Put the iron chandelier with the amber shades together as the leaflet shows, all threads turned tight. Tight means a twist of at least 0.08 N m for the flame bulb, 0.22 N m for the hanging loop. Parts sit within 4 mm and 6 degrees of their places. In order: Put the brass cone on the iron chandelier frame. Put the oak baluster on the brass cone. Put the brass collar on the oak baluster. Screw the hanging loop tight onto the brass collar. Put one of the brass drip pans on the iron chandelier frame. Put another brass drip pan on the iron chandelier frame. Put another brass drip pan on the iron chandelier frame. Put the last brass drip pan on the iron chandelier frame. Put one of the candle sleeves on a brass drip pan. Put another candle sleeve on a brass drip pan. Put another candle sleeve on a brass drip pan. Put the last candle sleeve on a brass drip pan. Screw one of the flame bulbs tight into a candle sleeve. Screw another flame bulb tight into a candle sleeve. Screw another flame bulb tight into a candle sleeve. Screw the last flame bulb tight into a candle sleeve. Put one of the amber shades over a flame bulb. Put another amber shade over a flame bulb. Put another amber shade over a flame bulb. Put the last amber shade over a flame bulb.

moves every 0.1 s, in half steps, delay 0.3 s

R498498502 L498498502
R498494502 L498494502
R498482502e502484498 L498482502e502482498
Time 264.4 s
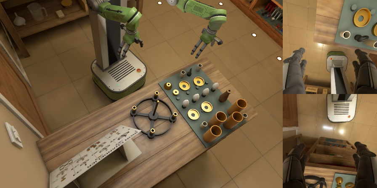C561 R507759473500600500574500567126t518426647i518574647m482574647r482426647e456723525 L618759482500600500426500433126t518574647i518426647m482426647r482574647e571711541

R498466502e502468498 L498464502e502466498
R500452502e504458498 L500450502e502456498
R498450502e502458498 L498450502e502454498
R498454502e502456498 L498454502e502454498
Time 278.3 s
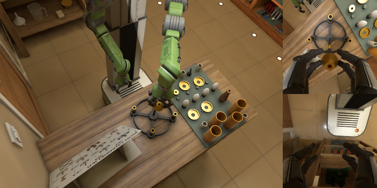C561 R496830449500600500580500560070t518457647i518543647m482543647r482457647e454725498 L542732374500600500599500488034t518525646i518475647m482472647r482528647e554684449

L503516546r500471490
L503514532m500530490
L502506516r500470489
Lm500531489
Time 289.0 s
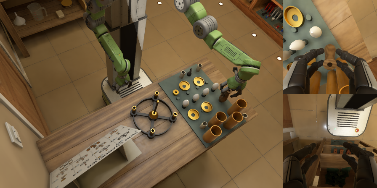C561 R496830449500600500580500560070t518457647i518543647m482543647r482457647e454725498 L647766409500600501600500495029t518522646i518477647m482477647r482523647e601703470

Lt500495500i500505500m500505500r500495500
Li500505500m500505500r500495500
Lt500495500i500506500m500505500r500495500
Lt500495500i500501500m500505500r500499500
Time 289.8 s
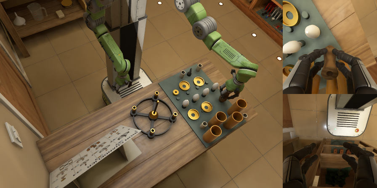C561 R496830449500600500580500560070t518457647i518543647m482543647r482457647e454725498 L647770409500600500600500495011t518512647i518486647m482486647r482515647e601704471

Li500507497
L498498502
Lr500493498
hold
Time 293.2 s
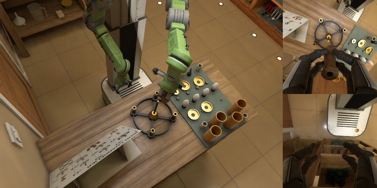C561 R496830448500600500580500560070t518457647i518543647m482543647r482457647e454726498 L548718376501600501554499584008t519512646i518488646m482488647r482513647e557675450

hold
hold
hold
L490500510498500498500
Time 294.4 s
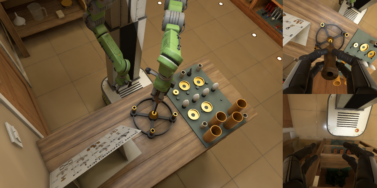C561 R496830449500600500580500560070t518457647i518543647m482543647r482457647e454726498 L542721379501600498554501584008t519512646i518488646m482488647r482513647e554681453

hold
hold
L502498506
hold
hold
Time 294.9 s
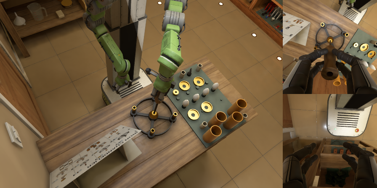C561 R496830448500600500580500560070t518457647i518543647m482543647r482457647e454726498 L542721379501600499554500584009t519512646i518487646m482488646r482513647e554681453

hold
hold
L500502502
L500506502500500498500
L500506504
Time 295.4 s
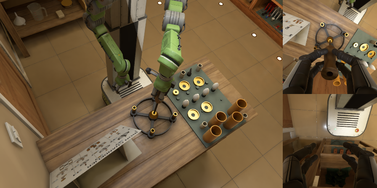C561 R496830448500600500580500560070t518457647i518543647m482543647r482457647e454726498 L542721379501600499554500584009t519512646i518487647m482488646r482513647e554681453

L500506504
L502508504
L502506504
hold
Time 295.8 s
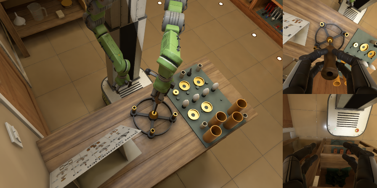C561 R496830448500600500580500560070t518457647i518543647m482543647r482457647e454726498 L542723379502600499554500584009t519512646i518487647m482488646r482513647e553682453

hold
L500518502t499494498i501510497m501510496r501488495
L500540502t499485493i501522490m501522489r501476488
L500556504t499476486i501534479m501534478r501464477
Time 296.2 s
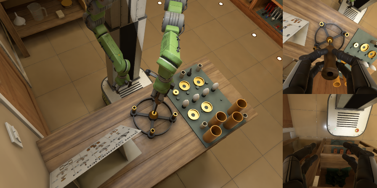C561 R496830448500600500580500560070t518457647i518543647m482543647r482457647e454726498 L543724379502600499554500584009t519512646i518487647m482488646r482513647e554683453

L500584508t500475485i500538475m500537475r500462476
L500574502i500539474
L502568504i500538474
L502566506
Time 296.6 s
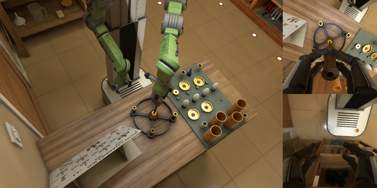C561 R496830449500600500580500560070t518457647i518543647m482543647r482457647e454726498 L542733379502600499554500584006t519510645i518488646m482489646r482513646e554687453

L500564506
L500560504e502520506
L500554504t497485491i500537475r500462475e502514506
L502542506t498493496i500536476
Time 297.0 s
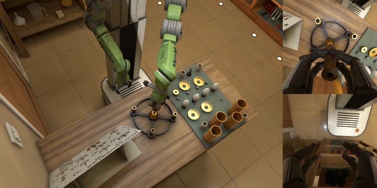C561 R496830448500600500580500560070t518457647i518543647m482543647r482457647e454726498 L542748379502600499554500584002t521506643i518488646m482489646r482513646e554696455

L502528506t499493496i500535477m500533477
L502516506t499500500i500526485m500524485r500471483
Lt499514506i500506496m500504496r500491495
Lt498524509i500491501m500489501r500506500
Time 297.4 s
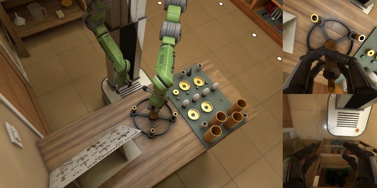C561 R496830448500600500580500560070t518457647i518543647m482543647r482457647e454726498 L542758379502600499554500584000t520496638i518490645m482492645r482514647e554700456

Lt498524509i500489501m500486502r500509500
L502498506t498522507i500488502m500485503r500509501
Lt499512502m500492501r500507501
L500498502t500503500i500498500m500498500r500502500
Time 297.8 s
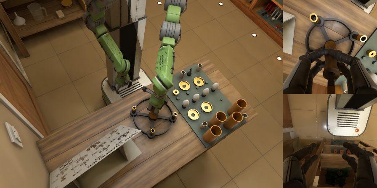C561 R496830448500600500580500560070t518457647i518543647m482543647r482457647e454726498 L542760379502600499554500584006t520509643i518487645m482487645r482516646e554700456

Lt500498500m500501500r500499500
Lm500502500
Lt500498500
hold
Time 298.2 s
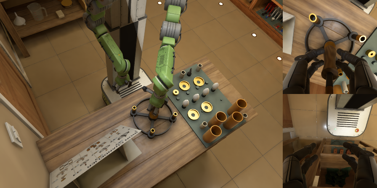C561 R496830449500600500580500560070t518457647i518543647m482543647r482457647e454726498 L542760379502600499554500584030t518524647i518479647m482477647r482523647e554700456

hold
L502476504
L502450504
L504422506
L508408512
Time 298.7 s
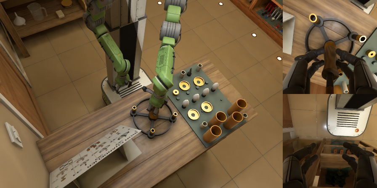C561 R496830449500600500580500560070t518457647i518543647m482543647r482457647e454726498 L542759379502600499554500584027t518522647i518479646m482478647r482522647e554700456

L521404525500506500500
L535418541502514500500t500501500i500499500m500499500r500501500
L551462557502522500500
L562508568504528500500
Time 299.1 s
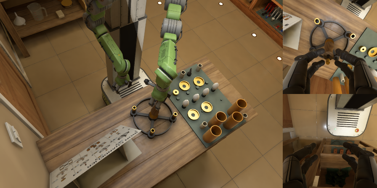C561 R496830448500600500580500560070t518457647i518543647m482543647r482457647e454726498 L544742380502600498555501584027t518522647i518479646m482479647r482521647e554696456

L566542572504530500500
L562558568504528502500
L558568567504526500500e526542563
L556572563502526500500e522540563
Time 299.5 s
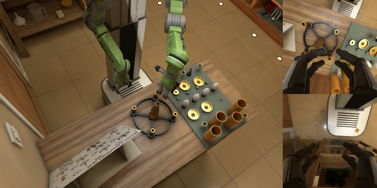C561 R496830449500600500580500560070t518457647i518543647m482543647r482457647e454726498 L555737393501600498568501573029t518523647i518478646m482478647r482522647e560696466

L554574561502526500500e518538564
L552576559502524500500
L545578553502520500500
L539580545500516500500
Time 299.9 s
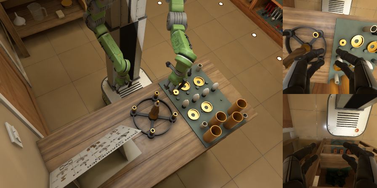C561 R496830449500600500580500560070t518457647i518543647m482543647r482457647e454726498 L567752406500600499581501558029t518523647i518478646m482478647r482522647e565706480

L525570529
L512556514
L504530504
L500510502
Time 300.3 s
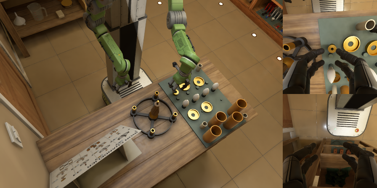C561 R496830449500600500580500560070t518457647i518543647m482543647r482457647e454726498 L576769417499600499589501546029t518523647i518478646m482478647r482522647e568714492

hold
hold
hold
hold
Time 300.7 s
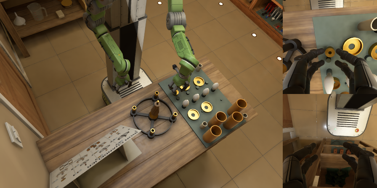C561 R496830449500600500580500560070t518457647i518543647m482543647r482457647e454726498 L577774417499600499589501546029t518523647i518478646m482478647r482522647e568717494

hold
L500500500
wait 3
L500512500502514500500
L502526500502526498500
L502536500500520498500
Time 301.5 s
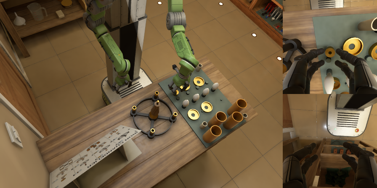C561 R496830449500600500580500560070t518457647i518543647m482543647r482457647e454726498 L577775417499600499589501546029t518523647i518478646m482478647r482522647e568717494

L500538502500508500500t500496500i500502500m500503500r500497500
L500528502t500494500i500505500m500506500r500495500
L500512502t500494500r500495500
L500502502498500500500t500494500i500505500m500506500r500495500
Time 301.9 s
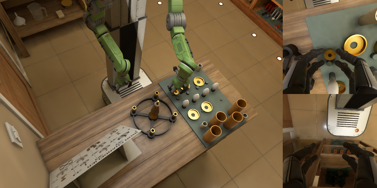C561 R496830449500600500580500560070t518457647i518543647m482543647r482457647e454726498 L577779417500600500594500535029t518523647i518478646m482478647r482522647e568718493

Lt500494500i500505500m500506500r500495500
Lt500494500i500505500m500506500r500495500
Lt500494500i500505500m500506500r500495500
Lt500499499i500505500m500500499r500494500
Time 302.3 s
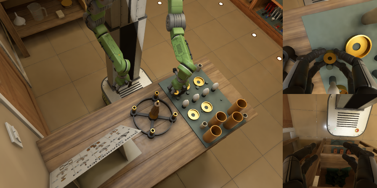C561 R496830449500600500580500560070t518457647i518543647m482543647r482457647e454726498 L577783417500600500594500534016t519515647i518483646m482484647r482517647e568719493

Lt500496498i500503499m500504498r500497499
Lt500493497i500508497m500510496r500492497
Lt500490496i500510495m500514495r500491495
L500496500
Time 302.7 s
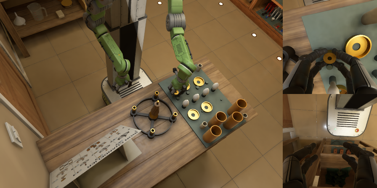C561 R496830449500600500580500560070t518457647i518543647m482543647r482457647e454726498 L577783417500600500594500534010t519512648i518486647m482486647r482513648e568719493

L498478500t499492497i500510496m500511496r500491496
L496456496
L488434484500494500500
L479418473500488500500
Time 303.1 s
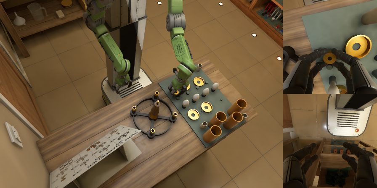C561 R496830449500600500580500560070t518457647i518543647m482543647r482457647e454726498 L577783417500600500594500534007t519510647i518487646m482489647r482512646e568719493

L471412463500482500500
L467414457502474500500
L463418453502470500500
L461420449500470500500
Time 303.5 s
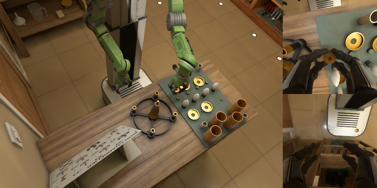C561 R496830449500600500580500560070t518457647i518543647m482543647r482457647e454726498 L575770414500600500592500538007t519510647i518487646m482488647r482512646e567715490

L461420447500468500500
L461422449500466502500
Re500502500 L459424447498466502500e484442440
L459426447498466500500
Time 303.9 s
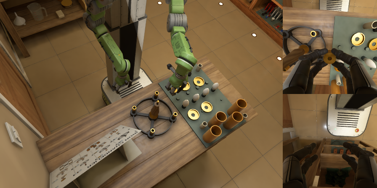C561 R496830449500600500580500560070t518457647i518543647m482543647r482457647e454726498 L566751402500600500581499559007t519510647i518487646m482488647r482512646e565706478

L457432445500466500500
L457440445500466500500
L459462445498468500500
L461486451498470500500
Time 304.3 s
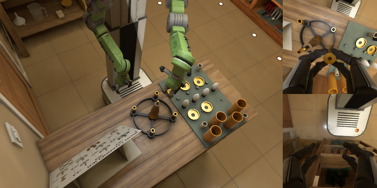C561 R496830448500600500580500560070t518457647i518543647m482543647r482457647e454726498 L557735390500600501563500578007t519510647i518487646m482488647r482512646e562694465

L473514469498482502500
L488532486
L498526498
hold
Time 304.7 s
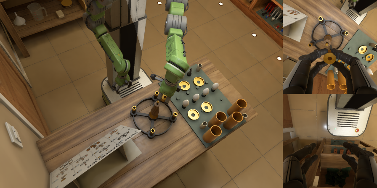C561 R496830448500600500580500560070t518457647i518543647m482543647r482457647e454726498 L548729378500600502543498590007t519510647i518487646m482488647r482512646e557685452

L502500504
hold
hold
hold
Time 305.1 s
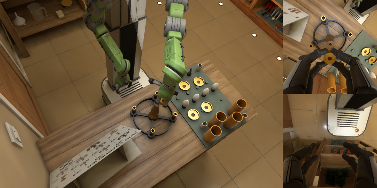C561 R496830449500600500580500560070t518457647i518543647m482543647r482457647e454726498 L547733376499600501543500590007t519510647i518487646m482488647r482512646e557688451

L490500508
L480502515
L478504517
L480502515
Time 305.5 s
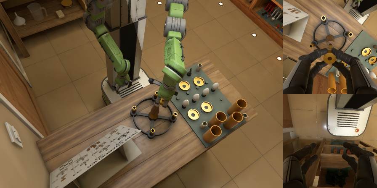C561 R496830448500600500580500560070t518457647i518543647m482543647r482457647e454726498 L547733376499600500543500590007t519510647i518487646m482488647r482512646e557688451

L488502510
L496500504502500500500
hold
hold
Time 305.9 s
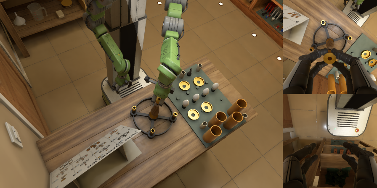C561 R496830449500600500580500560070t518457647i518543647m482543647r482457647e454726498 L542734379500600500543500590007t519510647i518487646m482488647r482512646e555690453

hold
L502500504
L500504504
L500508504
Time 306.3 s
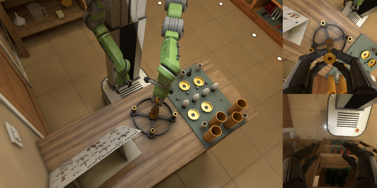C561 R496830448500600500580500560070t518457647i518543647m482543647r482457647e454726498 L542734379500600501543499590007t519510647i518487646m482488647r482512646e554689452

L500508504
L502506502
L502504502
L500502504
